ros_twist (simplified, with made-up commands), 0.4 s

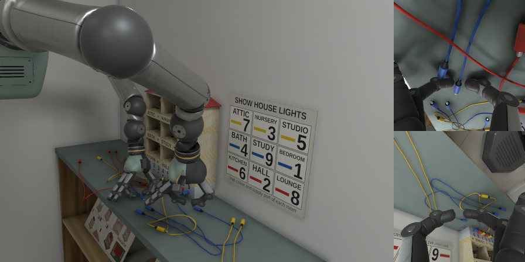R 415 -345 131, 17 20 -97, -76 65 1, 12, tips 0 -16 129, 23 101 130, 0 14 131, -23 101 131. L 426 12 2, -2 -27 -96, 99 10 -5, 16, tips 0 18 129, 23 -103 129, 0 -16 131, -23 -102 129. Base. Camera -3 -1067 542, 50 83 -25, 86 -51 4

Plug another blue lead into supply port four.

right_twist: {linear: {x: 0.000, y: 0.000, z: 0.000}, angular: {x: 0.00, y: 0.00, z: 0.00}}
right_gripper: {position: 0.012}
right_thumb: {thumb_x: 0.000, thumb_y: 0.000, thumb_z: 0.000}
right_index: {index_x: 0.000, index_y: 0.000, index_z: 0.000}
right_middle: {middle_x: 0.000, middle_y: 0.000, middle_z: 0.000}
right_ring: {ring_x: 0.000, ring_y: 0.000, ring_z: 0.000}
left_twist: {linear: {x: -0.002, y: 0.001, z: -0.004}, angular: {x: 0.00, y: 0.00, z: 0.00}}
left_gripper: {position: 0.006}
left_thumb: {thumb_x: 0.000, thumb_y: -0.012, thumb_z: 0.000}
left_index: {index_x: 0.000, index_y: 0.000, index_z: 0.000}
left_middle: {middle_x: 0.000, middle_y: 0.013, middle_z: 0.000}
left_ring: {ring_x: 0.000, ring_y: 0.000, ring_z: 0.000}
cmd_vel: {linear: {x: 0.000, y: 0.000}, angular: {z: 0.000}}
